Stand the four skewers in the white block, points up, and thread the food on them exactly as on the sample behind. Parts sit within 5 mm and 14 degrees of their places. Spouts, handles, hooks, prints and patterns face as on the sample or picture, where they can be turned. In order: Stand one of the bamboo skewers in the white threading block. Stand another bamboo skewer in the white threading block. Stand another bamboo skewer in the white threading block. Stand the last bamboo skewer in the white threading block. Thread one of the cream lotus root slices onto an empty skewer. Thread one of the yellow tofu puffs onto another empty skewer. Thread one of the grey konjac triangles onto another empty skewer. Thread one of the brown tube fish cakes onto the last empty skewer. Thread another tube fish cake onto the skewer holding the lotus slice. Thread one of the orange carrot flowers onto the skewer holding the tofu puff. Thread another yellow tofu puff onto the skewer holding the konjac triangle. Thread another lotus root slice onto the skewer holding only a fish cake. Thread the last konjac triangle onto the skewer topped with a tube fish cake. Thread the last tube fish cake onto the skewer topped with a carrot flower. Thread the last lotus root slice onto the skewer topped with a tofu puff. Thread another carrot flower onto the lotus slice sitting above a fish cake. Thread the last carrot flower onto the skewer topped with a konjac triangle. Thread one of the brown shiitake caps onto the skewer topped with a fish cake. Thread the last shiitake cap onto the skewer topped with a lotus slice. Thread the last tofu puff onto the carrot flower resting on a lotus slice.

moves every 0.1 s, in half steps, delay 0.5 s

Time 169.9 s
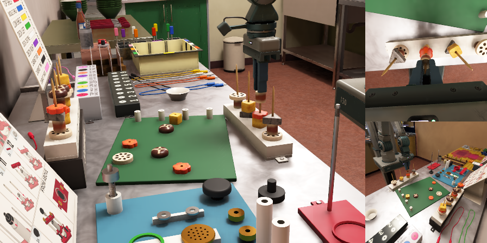C520 R542572495500600500479500598013e601447499

R500510500
R499510502
R499508502
R500506500
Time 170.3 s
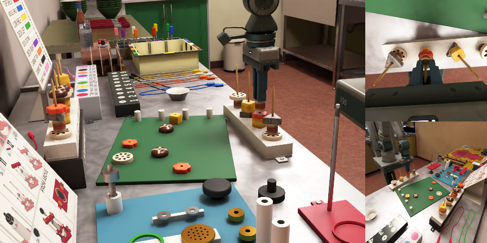C520 R542576495500600500479500598013e597449498

hold
hold
hold
R497492500
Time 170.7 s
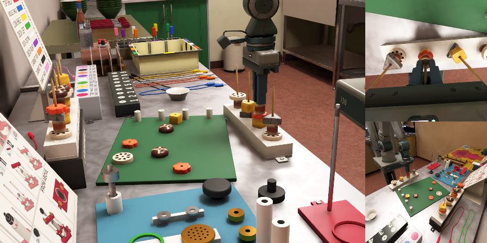C520 R542578495500600500479500598013e596449498

R491484498500500500540
R472484493500502500540
R452492489500502500537
R427502481500504500500e454524477
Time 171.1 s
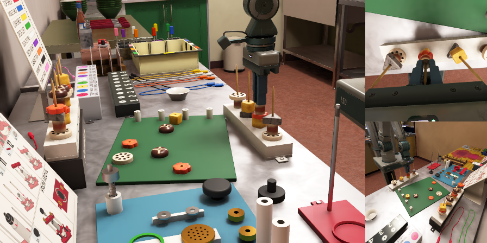C520 R542578495500600500479500598013e596449498

R412508474500506500500
R405514468500510500500
R405518468500514500500
R405520468500516500500
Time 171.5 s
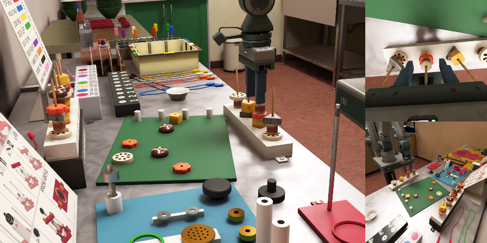C520 R537575494500600500480500598058e595450497

R404520465499516502500
R404520465499516502500
R406520466499518502500
R406520466500518500500
